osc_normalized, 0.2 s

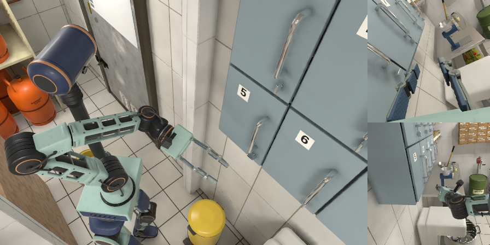R 422 -41 1405, 86 -45 -23, -51 -74 -43, 48. Camera 365 -442 2151, -7 61 -79, 99 11 0

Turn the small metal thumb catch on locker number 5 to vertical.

[0.019, -0.054, 0.039, 0.221, -0.083, 0.020, 0.57]
